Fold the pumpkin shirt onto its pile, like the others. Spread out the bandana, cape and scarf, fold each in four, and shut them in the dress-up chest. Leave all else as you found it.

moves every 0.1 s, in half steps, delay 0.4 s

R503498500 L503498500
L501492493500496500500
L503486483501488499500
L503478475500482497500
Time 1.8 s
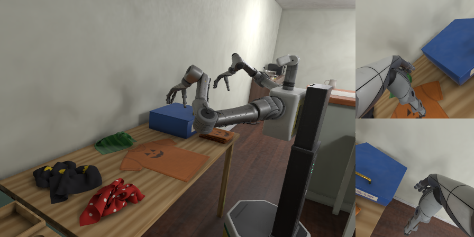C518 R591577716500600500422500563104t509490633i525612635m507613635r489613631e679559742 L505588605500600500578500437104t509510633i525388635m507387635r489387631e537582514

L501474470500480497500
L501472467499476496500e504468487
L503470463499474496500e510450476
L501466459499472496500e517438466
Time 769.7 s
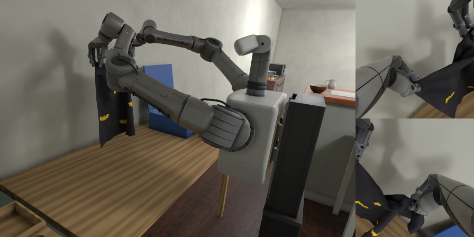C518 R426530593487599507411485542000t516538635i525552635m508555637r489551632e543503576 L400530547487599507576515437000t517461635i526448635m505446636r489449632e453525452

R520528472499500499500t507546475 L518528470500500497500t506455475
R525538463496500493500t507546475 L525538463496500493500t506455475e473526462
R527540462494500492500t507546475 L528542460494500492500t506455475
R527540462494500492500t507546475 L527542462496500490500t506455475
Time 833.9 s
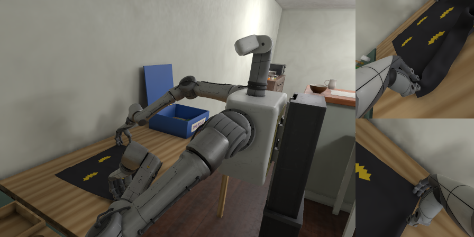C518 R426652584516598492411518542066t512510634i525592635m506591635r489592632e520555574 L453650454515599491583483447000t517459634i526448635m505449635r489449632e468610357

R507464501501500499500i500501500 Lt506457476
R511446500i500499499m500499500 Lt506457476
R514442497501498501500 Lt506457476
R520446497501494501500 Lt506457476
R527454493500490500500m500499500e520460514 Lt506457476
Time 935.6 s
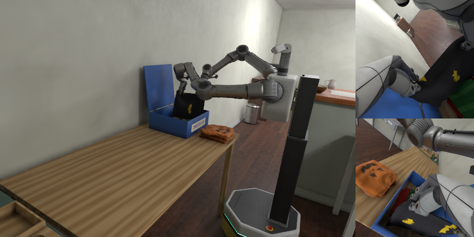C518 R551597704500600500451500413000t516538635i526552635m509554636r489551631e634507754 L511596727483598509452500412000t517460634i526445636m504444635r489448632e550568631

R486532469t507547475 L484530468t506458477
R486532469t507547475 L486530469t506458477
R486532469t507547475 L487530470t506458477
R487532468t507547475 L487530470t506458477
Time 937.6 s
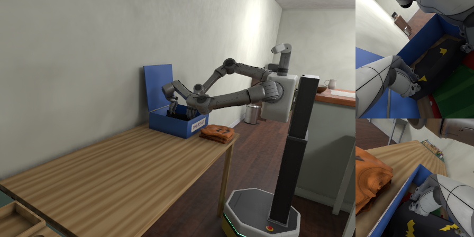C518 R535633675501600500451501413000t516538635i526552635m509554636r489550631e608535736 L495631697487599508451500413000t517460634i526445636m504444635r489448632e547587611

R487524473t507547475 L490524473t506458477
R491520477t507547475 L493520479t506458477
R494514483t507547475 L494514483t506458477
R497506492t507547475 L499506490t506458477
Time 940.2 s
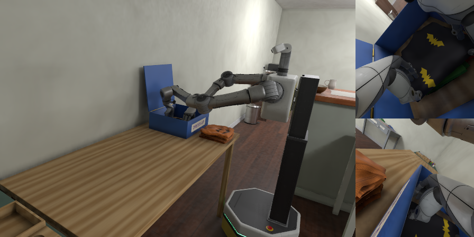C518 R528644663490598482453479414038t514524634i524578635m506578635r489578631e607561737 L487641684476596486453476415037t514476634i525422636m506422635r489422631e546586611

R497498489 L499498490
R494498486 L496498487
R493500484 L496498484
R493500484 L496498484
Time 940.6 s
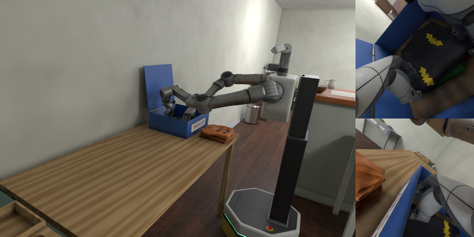C518 R527644661490598481453479415038t514524634i524578635m506578635r489578631e607561737 L486641682476596486453476415037t514476634i525422636m506422635r489422631e546586610

R496498484 L496498484
R496498484 L497498486
R496498487 L499498487
R497498492
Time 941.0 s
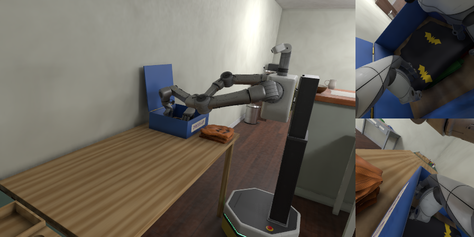C518 R526644659490598481453479415038t514524634i524578635m506578635r489578631e605562734 L485641680476596486453476415037t514476634i525422636m506422635r489422631e546586609

L503498497
hold
hold
hold
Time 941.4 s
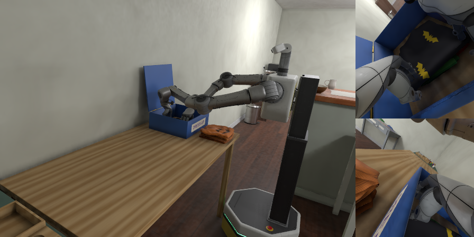C518 R524644655490598481453479415038t514524634i524578635m506578635r489578631e604562731 L483641677476596486453476415037t514476634i525422636m506422635r489422631e546586607

hold
R504498501 L506496500
hold
L506496500
L506496500
hold
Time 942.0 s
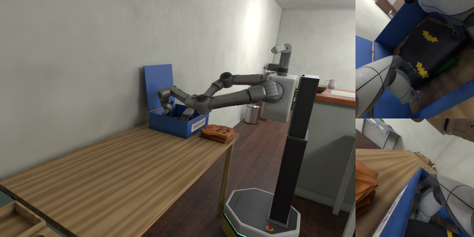C518 R524644655490598481453479415038t514524634i524578635m506578635r489578631e604562730 L483641677476596486453476415037t514476634i525422636m506422635r489422631e546586607

R503494500 L504496499
R504484501501500499500 L504486501
R503472503 L507474504
R503460506504500499500 L509460506499502501500
R504450507506502497500 L510450504
R506438508507506496500 L511442506500498500500
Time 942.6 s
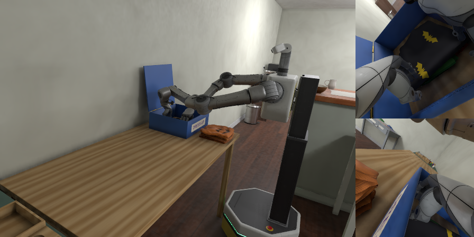C518 R524644655490598481453479415038t514524634i524578635m506578635r489578631e604562730 L483641677476596486453476415037t514476634i525422636m506422635r489422631e545586606

R509432508507510496500 L511438506
R510430513507512496500 L513438504503498497500
R513430518507512496500 L513438504503498497500
R514432520507514493500 L514440503501496496500
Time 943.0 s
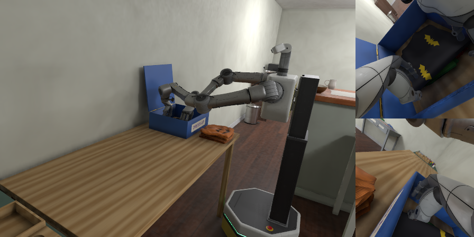C518 R524637656491598484452482414038t514524634i524578635m506578635r489578631e603553730 L484634678476596485452475416037t514476634i525422636m506422635r489422631e545583606

R514438523507514493500 L516444501
R516444521507516496500 L513450499503496497500e492474500
R517448523507518496500 L511454497503494497500
R519452527506522494500 L511456494503492497500
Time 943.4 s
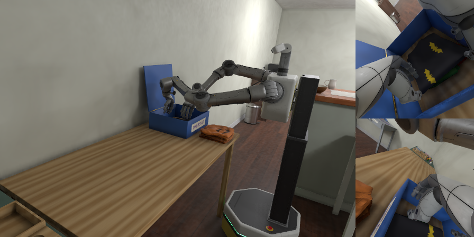C518 R526623659493599490445487418038t514524634i524578635m506578635r489578631e605536730 L486622679477596487454477414037t514476634i525422636m506422635r489422631e543579604

R520456528503526494500 L511460494503492497500
R521456530503528494500 L510462493503492497500
R524458530503528494500 L511462491503492497500
R526460531503528494500 L511462489503492497500
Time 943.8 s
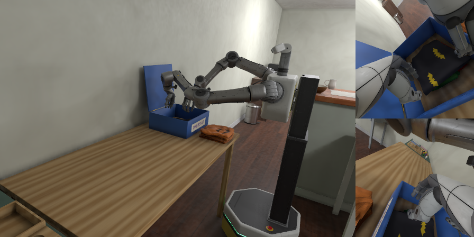C518 R528611664495600495435493425038t514524634i524578635m506578635r489578631e609519728 L488611678480597487456479413037t514476634i525422636m506422635r489422631e542575602

R528460534504526493500 L510464487501492496500
R530462535504526493500 L510466487501492496500
R531464537504528496500 L513468487503492497500
R533468538504528496500 L511472486503492497500
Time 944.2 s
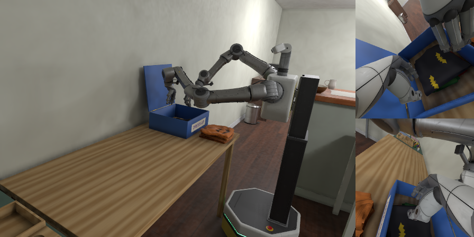C518 R532602670499600497421498439038t514524634i524578635m506578635r489578631e614504726 L490603677482598488461482410037t514476634i525422636m506422635r489422631e541573599

R534470539504528493500 L510474482503492497500
R538474541504526493500 L508474480503492497500
R538476538504526493500 L510478482503492497500
R530480527501520496500e518480493 L508484486503492497500
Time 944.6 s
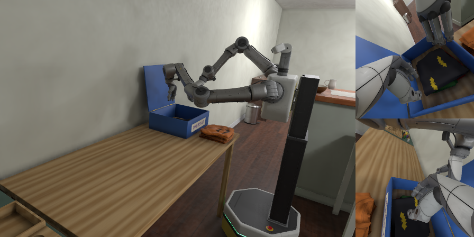C518 R538595677503600499410502456038t514524634i524578635m506578635r489578631e622491721 L492597674486598489466484407037t514476634i525422636m506422635r489422631e540571595

R523488525503516497500e510498513 L507490487
R520494531504514496500e506500511 L504492490501496499500
R517494528503512494500 L504492490
R518492521501508496500 L506492489501496499500
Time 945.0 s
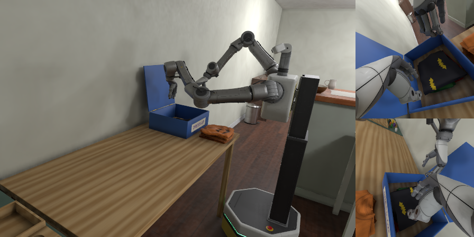C518 R546589685507600500403507475038t514524634i524578635m506578635r489578631e630480716 L493592670488599490471487405037t514476634i525422636m506422635r489422631e540571590

R517494517500506497500e503502511 L507494490
Re499506513
hold
L501498501
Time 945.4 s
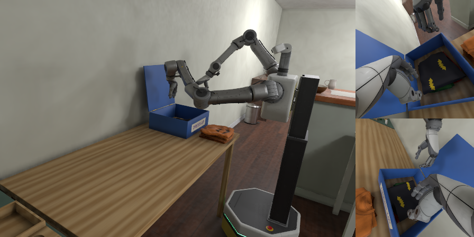C518 R549587691509600501401509486038t514524634i524578635m506578635r489578631e633478717 L494590668489599491474489404037t514476634i525422636m506422635r489422631e540572587

hold
hold
L499494496501496496500t500502500i500498500m500498501r500498500
L493492490506490491500t499503500i500497500m500497501r500497500
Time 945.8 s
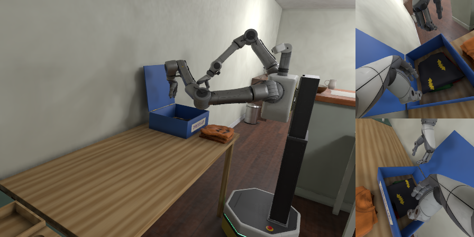C518 R551587693510599500401510488038t514524634i524578635m506578635r489578631e634478718 L494590667490599491475489404037t514476634i525422636m506422635r489422631e540572586

L486490483508486489500m500497500
L480490477510484484500
L474488475513482482500
L473488476513480482500
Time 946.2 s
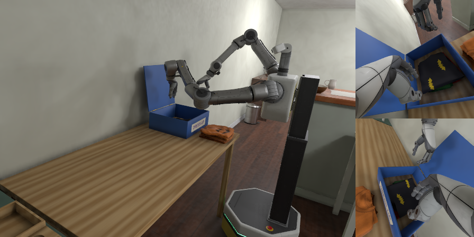C518 R551587693510599500401510488038t514524634i524578635m506578635r489578631e634478718 L494589666491599492476490403038t514476634i525422636m506422635r489421631e540572586

L473488476514478480500
L473486476514478480500
L472486478514478480500
L472486480514478480500
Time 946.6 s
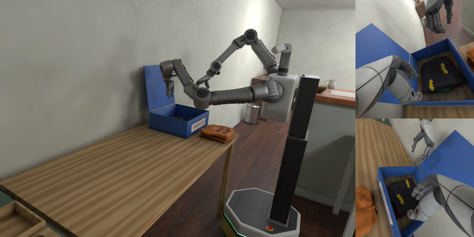C518 R551587693510599500401510488038t514524634i524578635m506578635r489578631e634478718 L490588662503600499487499401043t514479634i525419636m506419635r489419631e540571584

L472488480514478480500
L472488480514478480500
L473488482513478482500
L473488485513478482500
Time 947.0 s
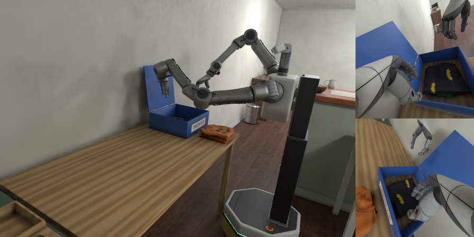C518 R551587693510599500401510488038t514524634i524578635m506578635r489578631e634478718 L484585658517598511503510401043t514479634i525419636m506419635r489419631e540571582

L474488486514478480500
L474488489514478480500
L476490490514478480500
L477490492514478480500
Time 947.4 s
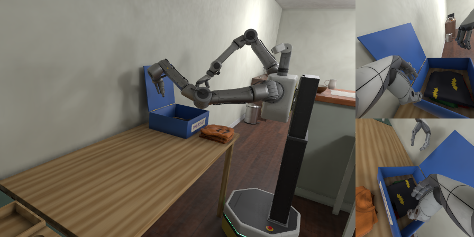C518 R551587693510599500401510488038t514524634i524578635m506578635r489578631e634478718 L477583654529593524521519404043t514479634i525419636m506419635r489419631e540570581

L476490493514478480500
L477488494513478482500
L479490499513478482500
L480490500514478480500
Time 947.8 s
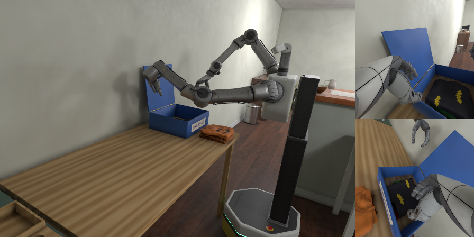C518 R551587693510599500401510488038t514524634i524578635m506578635r489578631e634478718 L471581652537584539539524411043t514479634i525419636m506419635r489419631e539568581

L482490502514478480500
L483490506514478480500
L484490507514478480500
L484490507514478480500
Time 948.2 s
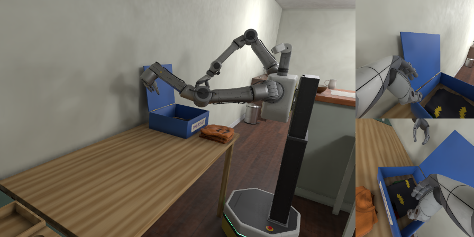C518 R551587693510599500401510488038t514524634i524578635m506578635r489578631e634478718 L466578651542574553556525421043t514479634i525419636m506419635r489419631e539568581

L484490510515478482500
L483490511515478482500
L482492513514478480500
L482490513514478480500e501508501
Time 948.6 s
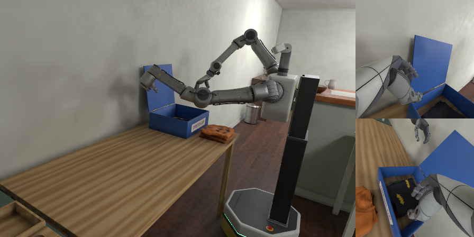C518 R551587693510599500401510488038t514524634i524578635m506578635r489578631e634478718 L461576653543561567571523434043t514479634i525419636m506419635r489419631e540570581

L482492513514478480500
L480492511514476480500
L479492516514476480500
L480490517514478480500
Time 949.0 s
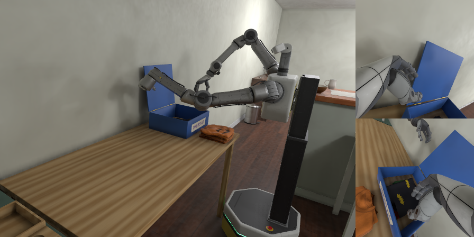C518 R551587693510599500401510488038t514524634i524578635m506578635r489578631e634478718 L456574655539547579583518448043t514479634i525419636m506419635r489419631e541574581

L479490518514478480500
L479492518514478480500
L477492520514478480500
L477492520514478480500
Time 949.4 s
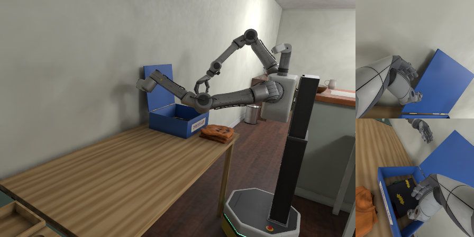C518 R551587693510599500401510488038t514524634i524578635m506578635r489578631e634478718 L450572658532533589593509464043t514479634i525419636m506419635r489419631e541577580

L480490520514478480500
L483490517513480484500
L487492516510484487500
L492492511507488490500
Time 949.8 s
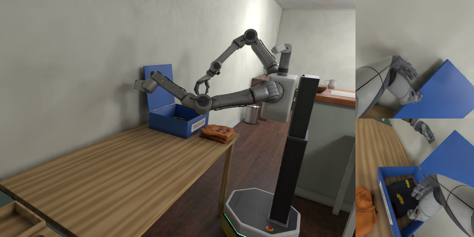C518 R551587693510599500401510488038t514524634i524578635m506578635r489578631e634478718 L444571662522520596598497479043t514479634i525419636m506419635r489419631e542579582

L499494507
L503496503501498499500
hold
hold
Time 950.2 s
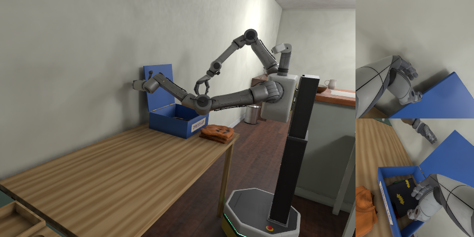C518 R551587693510599500401510488038t514524634i524578635m506578635r489578631e634478718 L439569666510509599599486491043t514479634i525419636m506419635r489419631e542581585

L509498508
L513498518
L517498525
L520498528
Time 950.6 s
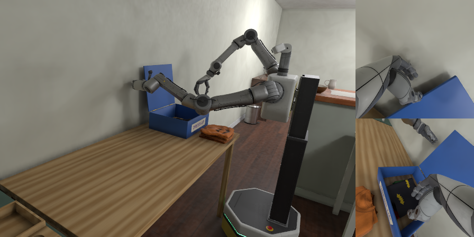C518 R551587693510599500401510488038t514524634i524578635m506578635r489578631e634478718 L438568667508507599599484494043t514479634i525419636m506419635r489419631e542581586

L520498531
L520496534499500499500
L520496534
L521496532
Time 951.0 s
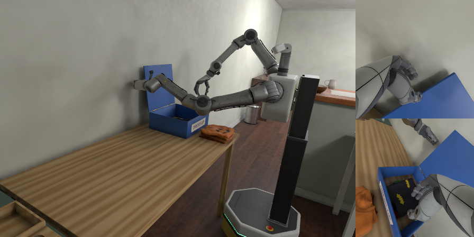C518 R551587693510599500401510488038t514524634i524578635m506578635r489578631e634478718 L440569670508507599598484494043t514479634i525419636m506419635r489419631e542582586

L521498532
L520498531
L517498525
L516496521
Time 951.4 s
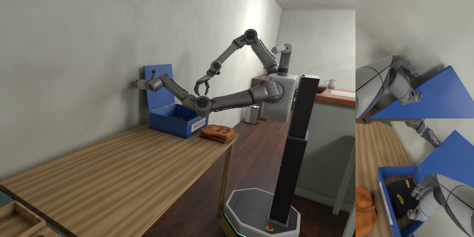C518 R551587693510599500401510488038t514524634i524578635m506578635r489578631e634478718 L443569677508508599598483494043t514479634i525419636m506419635r489419631e543584589

L510498513e499494507
hold
hold
L506496500
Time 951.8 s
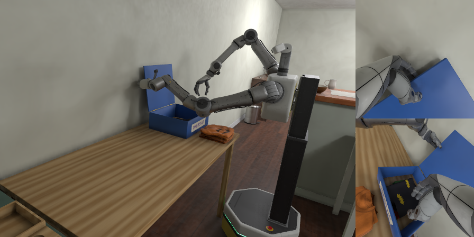C518 R551587693510599500401510488038t514524634i524578635m506578635r489578631e634478718 L446569683508508599598483494043t514479634i525419636m506419635r489419631e544586591

hold
hold
Lt500498500i500502500m500501500r500502500
Lt501495500i500506500m500505500r500505500
Lr500505500
